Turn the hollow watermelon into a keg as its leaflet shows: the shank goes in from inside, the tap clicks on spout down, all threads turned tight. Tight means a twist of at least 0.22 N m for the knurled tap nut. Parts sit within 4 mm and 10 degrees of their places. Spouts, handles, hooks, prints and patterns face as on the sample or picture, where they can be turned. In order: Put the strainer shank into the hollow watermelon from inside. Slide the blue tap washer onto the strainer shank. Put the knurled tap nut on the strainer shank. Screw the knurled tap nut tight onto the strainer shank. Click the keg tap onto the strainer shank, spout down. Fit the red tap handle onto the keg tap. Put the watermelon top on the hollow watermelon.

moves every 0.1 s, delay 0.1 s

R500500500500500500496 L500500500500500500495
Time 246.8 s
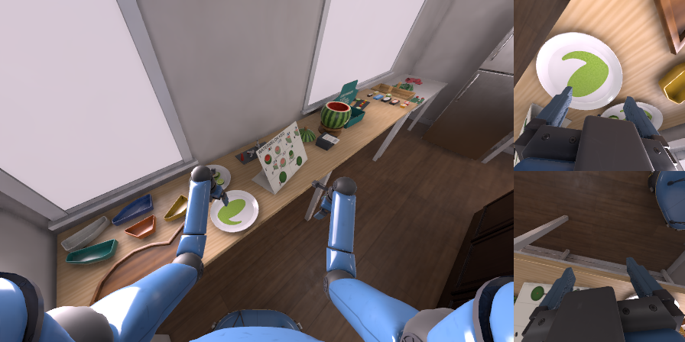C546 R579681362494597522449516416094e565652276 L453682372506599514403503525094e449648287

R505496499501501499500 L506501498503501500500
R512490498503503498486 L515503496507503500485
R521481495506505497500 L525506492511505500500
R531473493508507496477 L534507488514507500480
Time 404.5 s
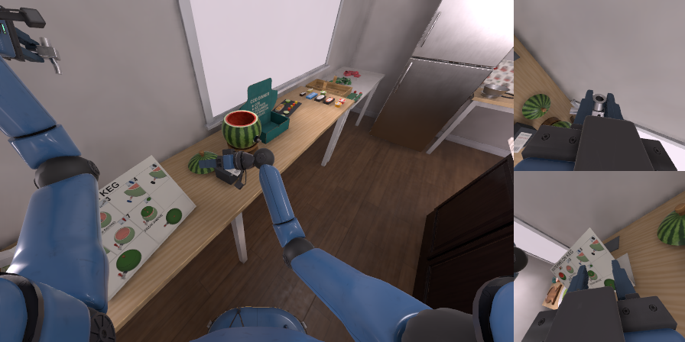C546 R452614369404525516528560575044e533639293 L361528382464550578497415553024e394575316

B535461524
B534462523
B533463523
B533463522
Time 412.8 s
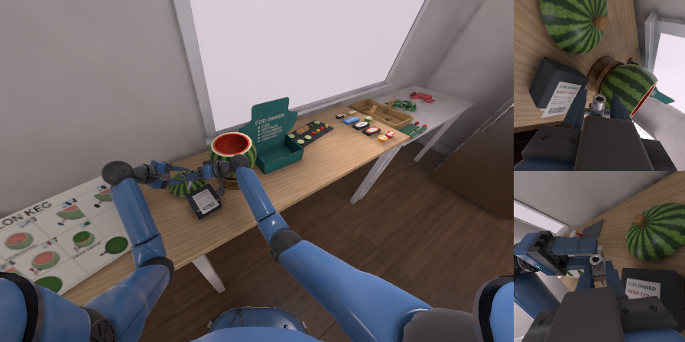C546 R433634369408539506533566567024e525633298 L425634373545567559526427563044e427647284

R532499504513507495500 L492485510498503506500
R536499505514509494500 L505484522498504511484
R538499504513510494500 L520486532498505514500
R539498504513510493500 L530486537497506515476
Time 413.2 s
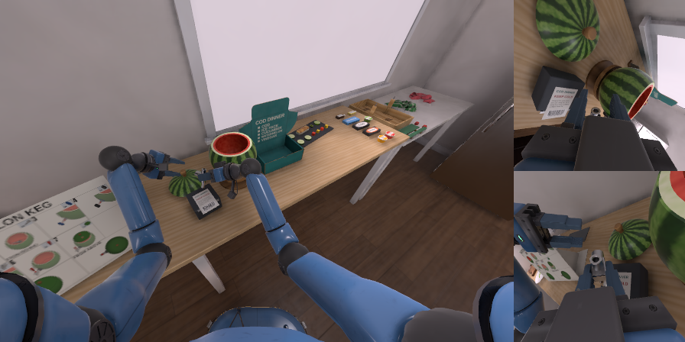C546 R448634371414544525546549574024e531640292 L425628379540574555537433564034e425641293

R540498504512510493500 L532485537497506515500
R541498503511511493500 L532483535497505515490
R542498502511512492500 L532482534496505515500
R543497501510512491500 L534482532496505515500
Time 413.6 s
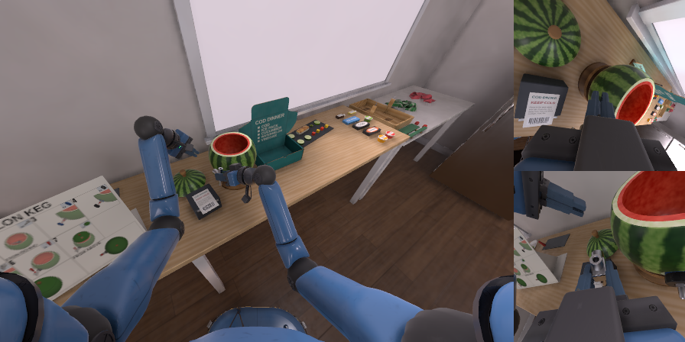C546 R466634372425546547563530572024e537647283 L439621396526584547557447563005e433629309

R544497501509512491500 L535483530496505515500
R545497501509513492500 L536486528494505515500
R545497501508513492500 L537489524493506515500
R540498500507512492500 L534492518493506515500
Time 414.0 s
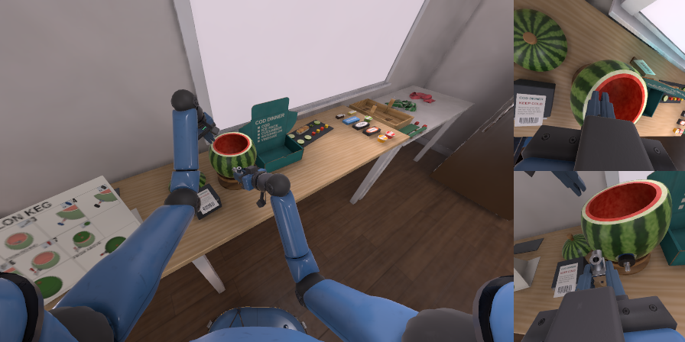C546 R486632372442547566578511561024e543652275 L454614409509592538572468561005e447612323

R532498500505510493500 L530496513494506513500
R520498500503506496500 L523500508495505510500
R508499500501503498500 L515501503496504508500
L514506501496504507500
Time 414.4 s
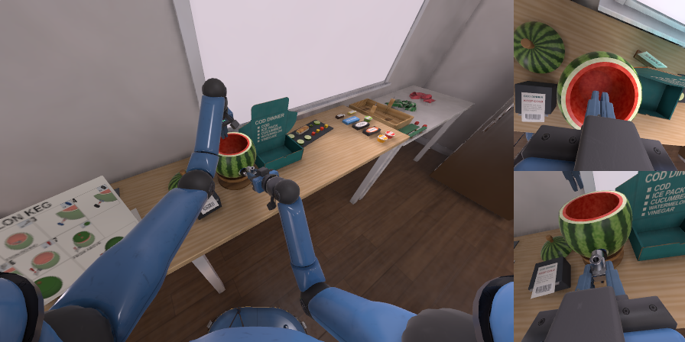C546 R498632372455547576586500551024e546654270 L466613414495596529582487556005e459598329

L519514501493506507500
L520525498490506504500
L514537494487503497500
L509544489485501492500
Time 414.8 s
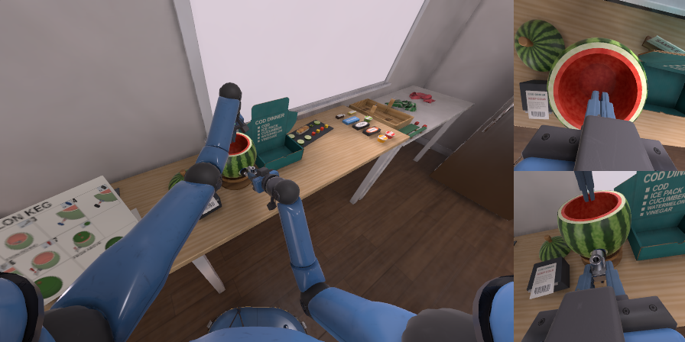C546 R498632372455547576586500551024e546654270 L474622413490598517586500550005e465592329

L506544484485499491500
L507538482488499492500
L508527483492500494500
L507515488496500496500
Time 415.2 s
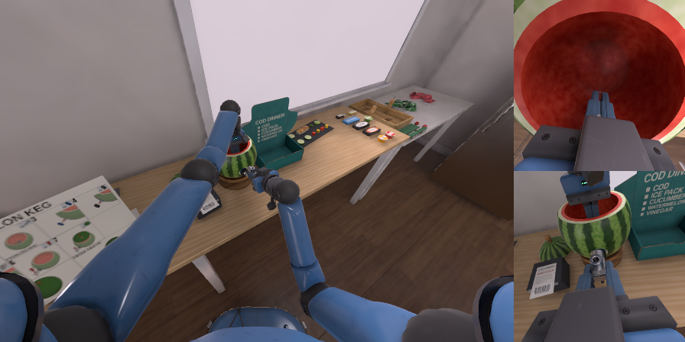C546 R498632372455547576586500551024e546654270 L477639407500600498586501551005e464589330

L504506494
hold
hold
hold
R499508500 L500501498
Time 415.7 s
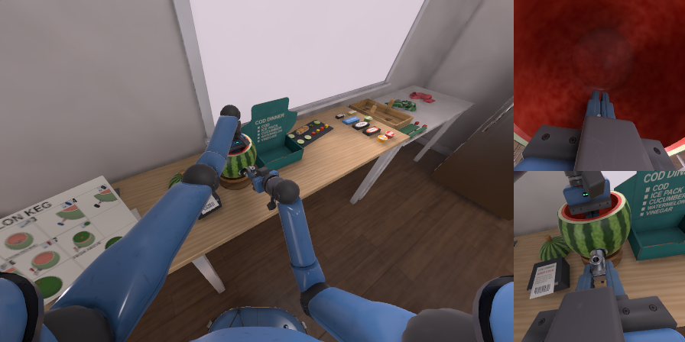C546 R498632372455547576586500551024e546654270 L479643404504600494586500551005e463593330

R498517501500500501500 L501503495
R498523502 L502504494
R498526502499500501500 L502503494499500501500
R498524501
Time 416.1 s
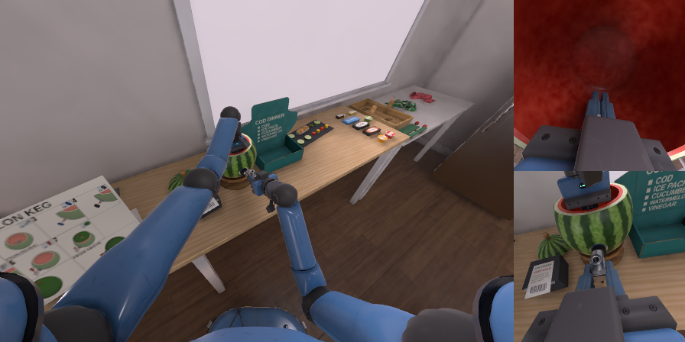C546 R497638373455547576586501551024e547656267 L479644403504600494586500551005e463597328

R499519501 L501500499500500500500
R499511500
hold
hold
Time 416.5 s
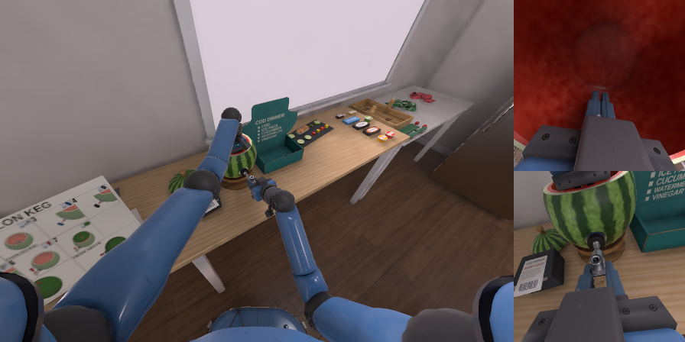C546 R497647374455547575586502551024e548656263 L480645402503600494586500551005e464598328

hold
hold
R501499500
R501498500
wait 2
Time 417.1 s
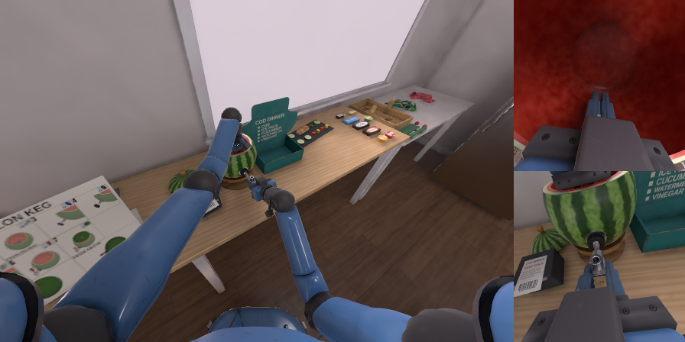C546 R497647374455547575586502551024e548656263 L480645402503600494586500551005e464598328

hold
R499499502
R497499505
R496500506
R496500506
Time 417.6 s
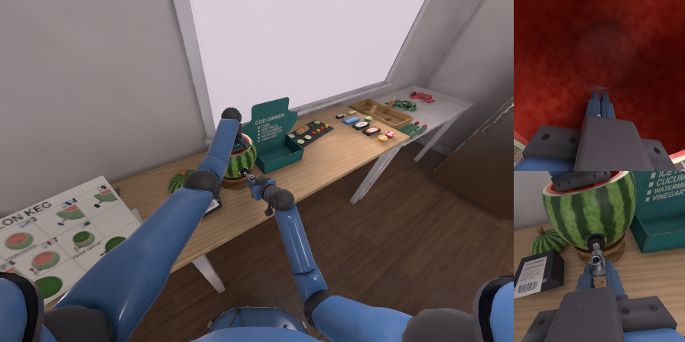C546 R497646375455547575586502551024e548656265 L480645402503600494586500551005e464598328

R497499505
R497498504
hold
R500499501
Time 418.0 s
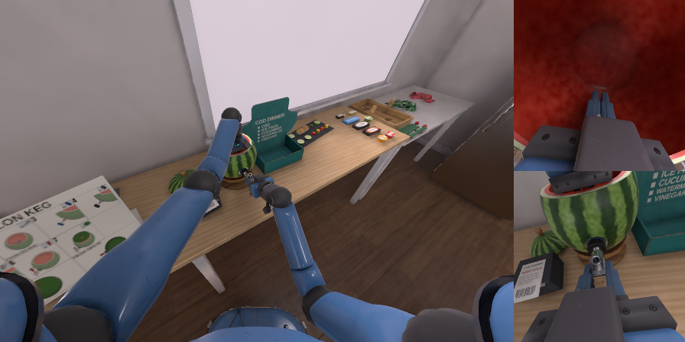C546 R495647377455548575586502551024e547655267 L480645402503600494586500551005e464598328

hold
hold
R499499501 L501499497
R498499503 L502499496
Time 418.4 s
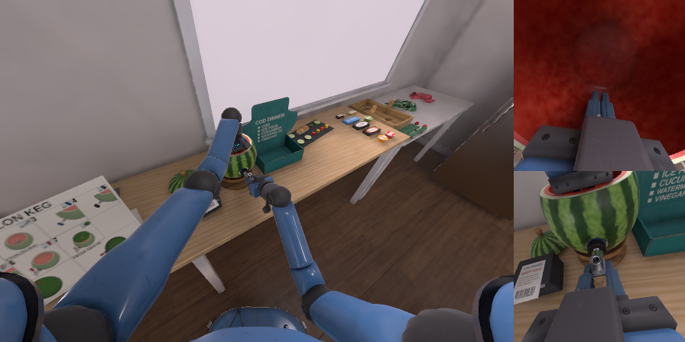C546 R495647378454548575586502551024e547655267 L480645402503600494586500551005e464598328

R497498505 L503500495
R496498507 L504501495
R494499509 L505501493
R493499511 L506501492
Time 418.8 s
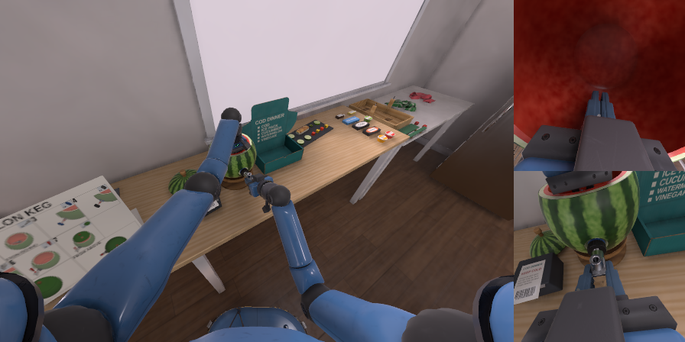C546 R494647378455549575586502551024e546655268 L479644402503600496586500551005e464599328

R493499512
R493498512 L507501490
hold
hold
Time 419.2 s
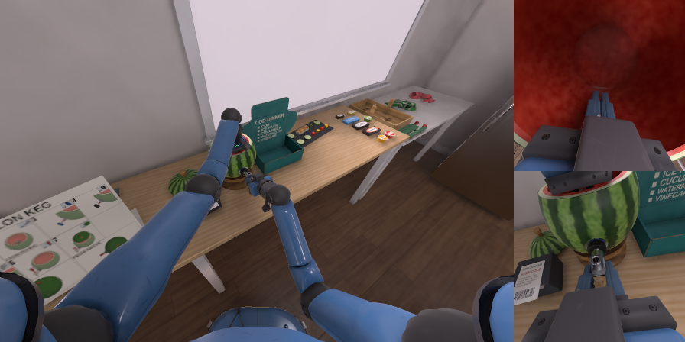C546 R494647379455549575586502551024e546655269 L479644403502600498586500552005e464601327

hold
R496498505 L505501494
R499499500501500501518 L503501497
R499498499 L502501498
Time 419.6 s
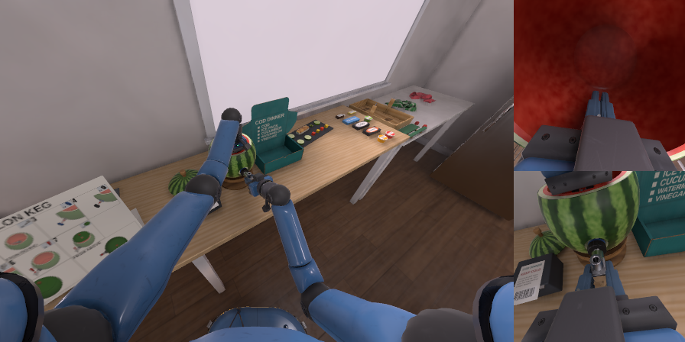C546 R494647379455549575586501551024e546655268 L479644402502600497586500551005e464600327

hold
hold
R500500499
hold
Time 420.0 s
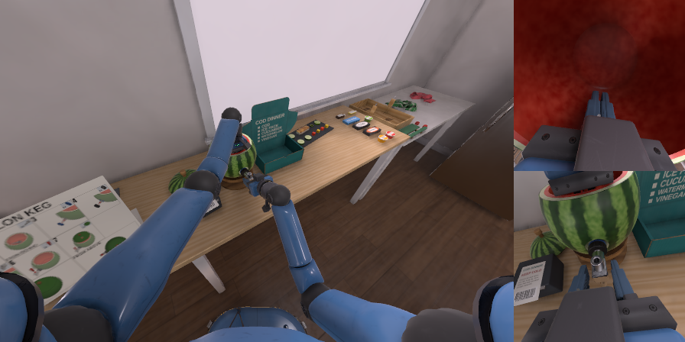C546 R494646379454548575586502551042e546655268 L480645402503600494586500551005e464598328

R502498497 L500499499
R505494491 L497495505
R509490483 L493488513500500500500
R511488470500499500500 L490475519505501504500
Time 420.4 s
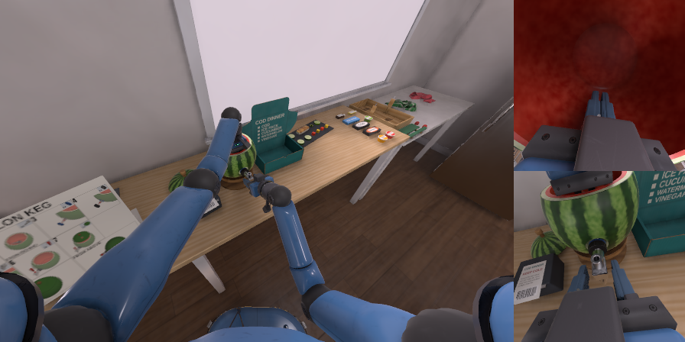C546 R495646377454548575586502551042e547655267 L479644403503600494586500551005e464595329

R510489459501498500500 L489463521510502507500
R504493451501497500500 L491458518513501508500
R498498447501495501500 L493457514515500508505
R496501447501494501500 L498462511517500505500
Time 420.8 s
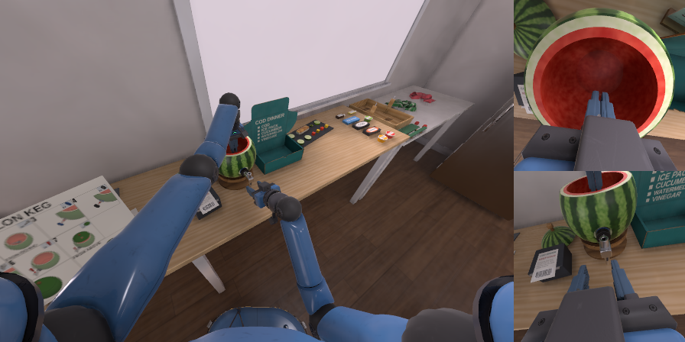C546 R499641360452547574584501553042e551658255 L475630412495600506587501550005e464587331

R496502450500494500500 L502468511517501502514
R497501460499495500500 L508477512516502498500
R497501472499496500500 L514485513516504494513
R498501486 L516490512515505492500
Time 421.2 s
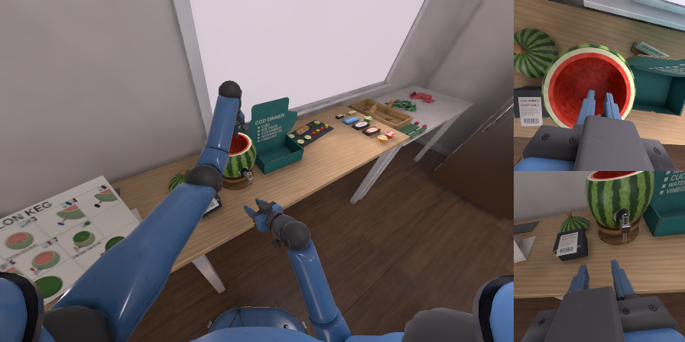C546 R497642340446546570580502560042e558659239 L476615418492595531588491548019e466595329

L517491511514505491509
L516491509513505492500
R500500500 L514492507511504493500
L508495503507502495500
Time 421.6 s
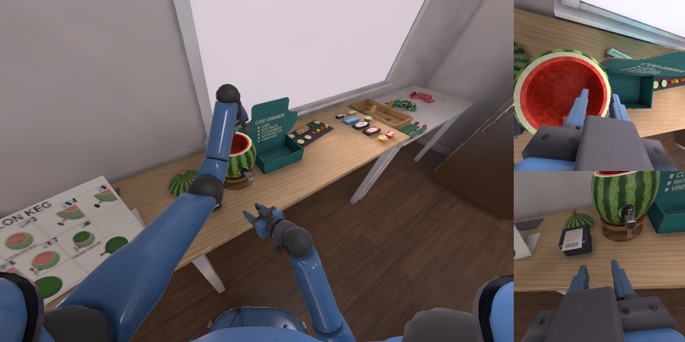C546 R497642336445547569579502562042e559659236 L483611422507586551588471537040e466603326

L503499500
L500500500
hold
hold
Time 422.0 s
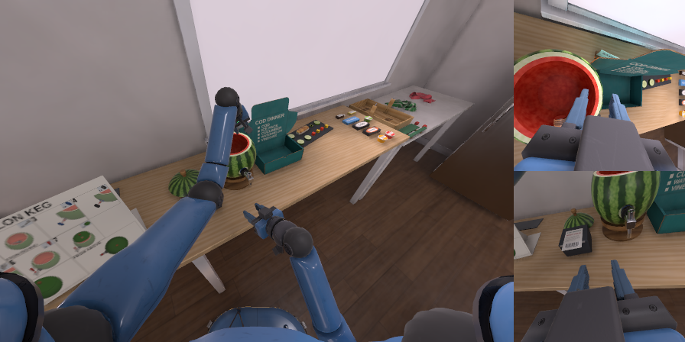C546 R497642336445547569579502562042e559659236 L485610423511582556588465533040e465606325

hold
hold
R499500500
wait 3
B500501500
R500500499 B499506502
B497512504
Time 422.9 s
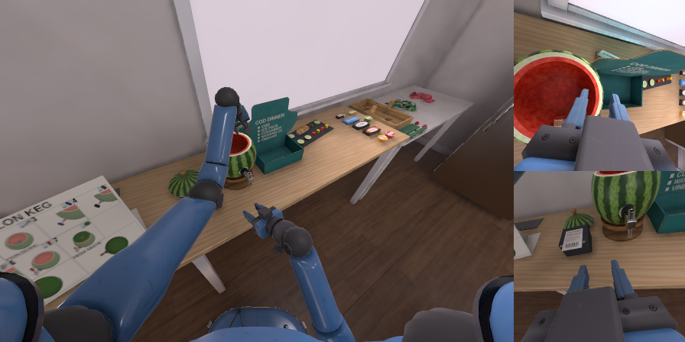C546 R496642336445547569579502562042e559659236 L485610423511582556588465533040e465606325

B496518506
B495524508
B494529510
B493534511
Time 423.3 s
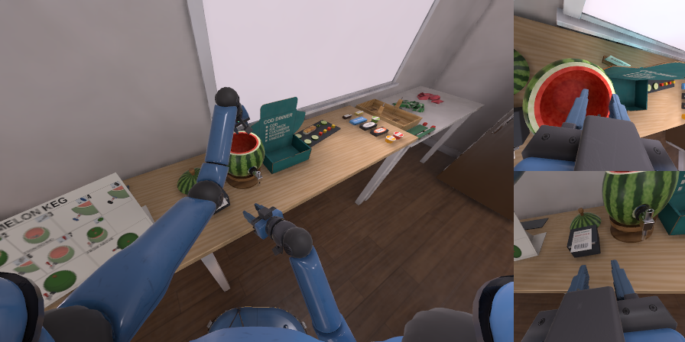C546 R496642336445546569579502562042e559659236 L485610423511582556588465533040e464606325

B492539512
B491543514
B490547516
B489550517
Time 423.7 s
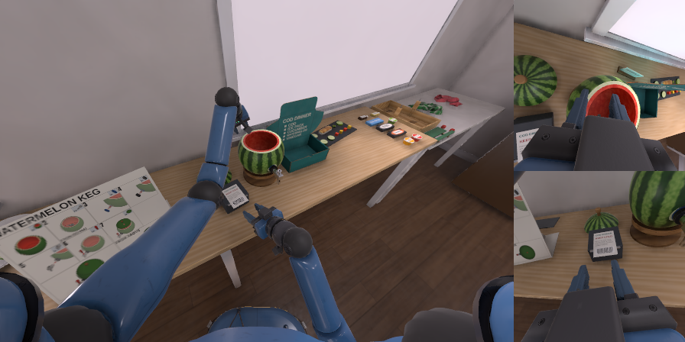C546 R496642336445547569579502562042e559659236 L485610423511582556588465533040e464606324

B488553517
B488554518
B488556519
B487557519
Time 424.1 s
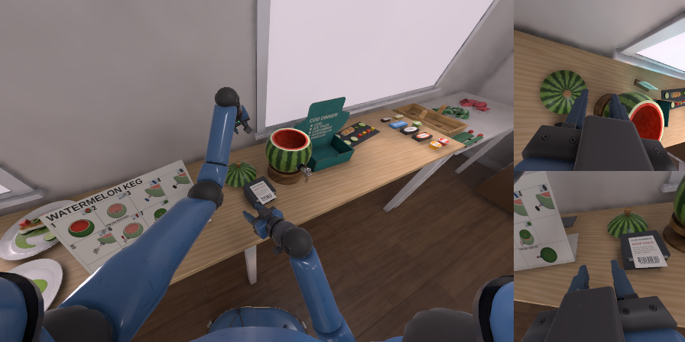C546 R497642336445547569579502562042e563659236 L485610423511582556588465533040e469606325

B487557519
B487557519
B488556519
B488554518
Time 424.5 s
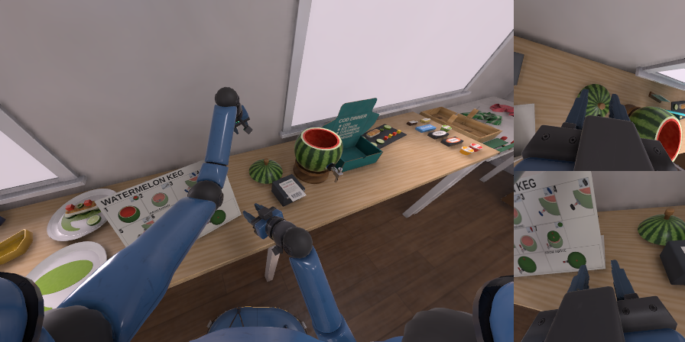C546 R497642336445547569579502562042e563659236 L485610423511582556588465533040e469606325

B489551517
B490548516
B490545515
B491541513
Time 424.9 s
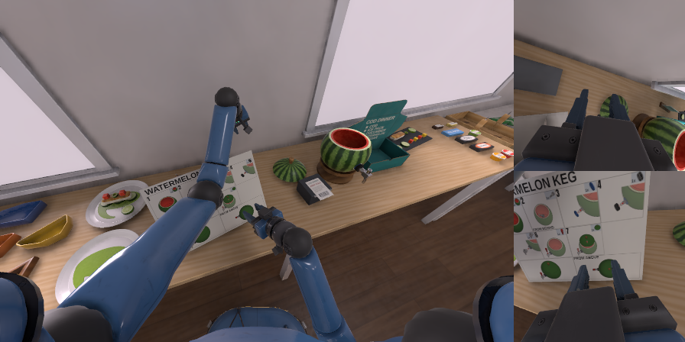C546 R497642336445547569579502562042e563659236 L485610423511582556588465533040e469606325

B492537512
B494532511
B494527509
B495521507
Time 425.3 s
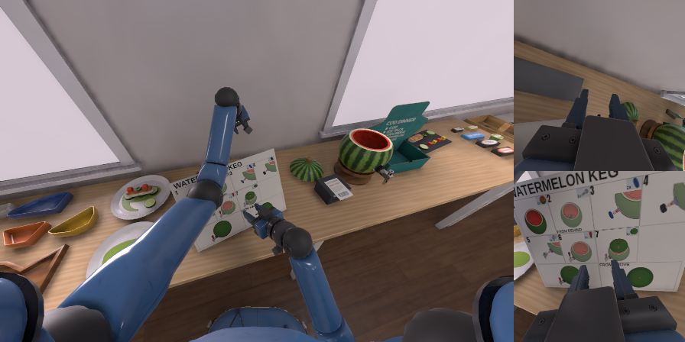C546 R497642336445547569579502562042e562659236 L485610423512582556588465533040e468606325

B497515505
B499509503
B499504501
R502500501
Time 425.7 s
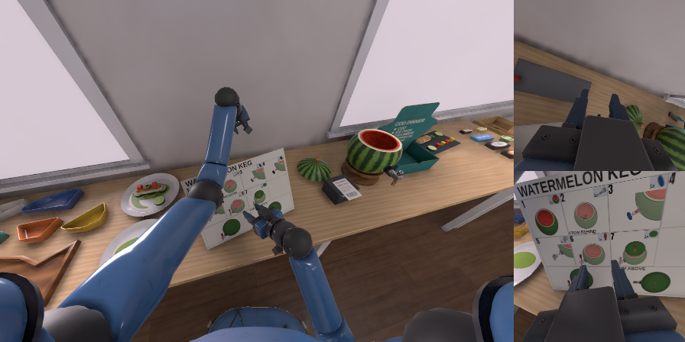C546 R497642336445547569579502562042e560659236 L485610423512582556588465533040e466606325

hold
hold
hold
hold
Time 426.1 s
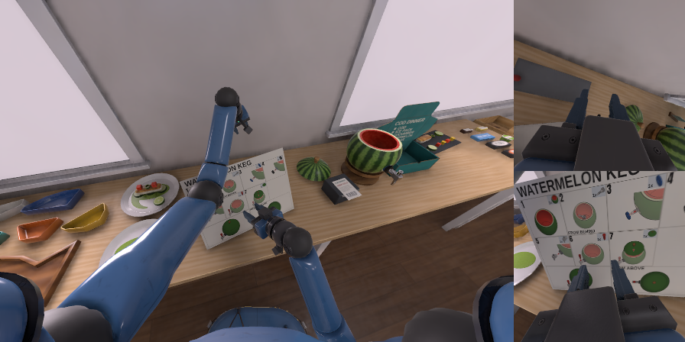C546 R496642336445547569579502562042e559659236 L485610423511582556588465533040e465606325

hold
hold
hold
L491496503500504500500
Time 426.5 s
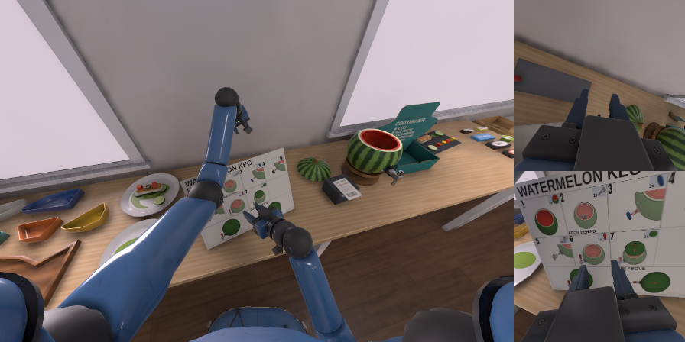C546 R497642336445547569579502562042e560659236 L485610423511582556588465533040e465606325

L480493507500508501500
L468491510500513502500
L459491510500516502500
L459495507501515501500
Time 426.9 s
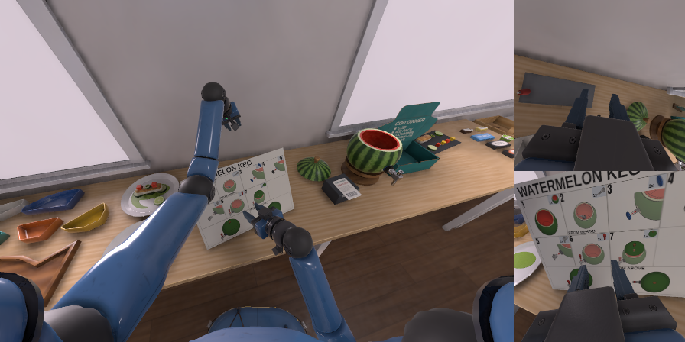C546 R496642336445547569579502562042e559659236 L475607427518582554592467520040e459602327

L467499504502513501500
L477500502501509501500
L483501500501507501500
L476505498502509501500
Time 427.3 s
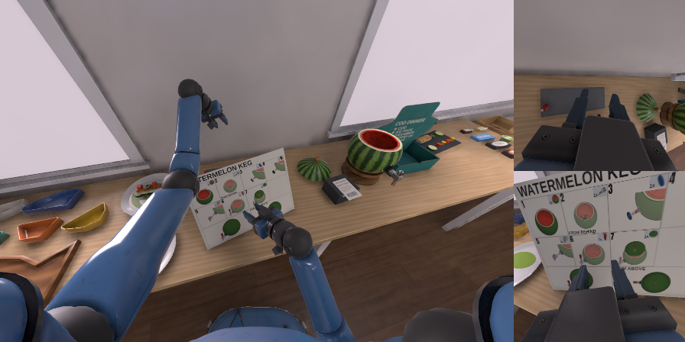C546 R497642336445547569579502562042e560659236 L462606428526582552595468502040e448599329

L464510498503513501500
L457515496504516501500
L455519492505517501500
L459523490506517502500
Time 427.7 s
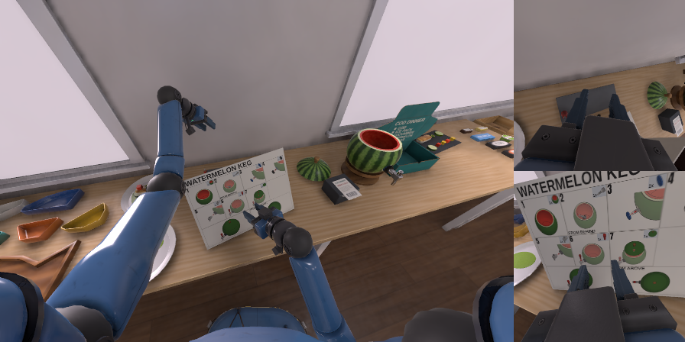C546 R497642336445547569579502562042e560659236 L445612427535580549594470481040e437600328

L466524489507515502500
L477519491505511501500
L486514493504508501500
L489514492504507501500
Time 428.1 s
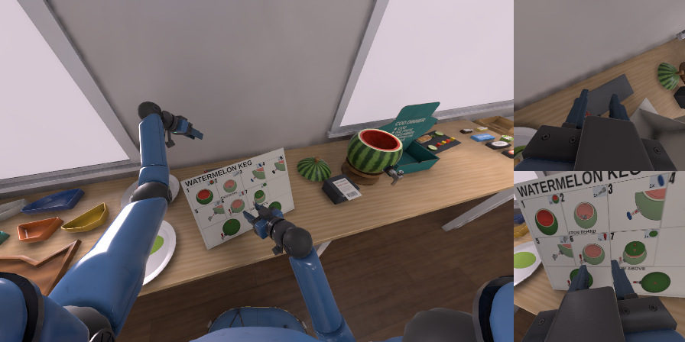C546 R497642336445547569579502562042e560659236 L432621423544576548588475460040e427606323

L487519490504508501500
L485527486506512501500
L484536481509515501500
L489540479510515501500
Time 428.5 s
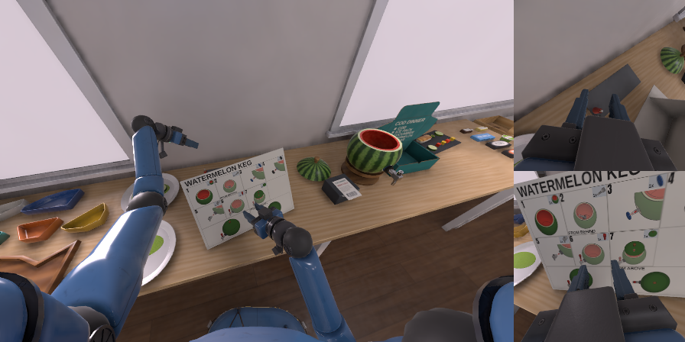C546 R497642336445547569579502562042e559659236 L426631417550573547581481444040e422611319

L496540478510515502500
L504540476511515502500
L510539476511514502500
L511531480508511502500
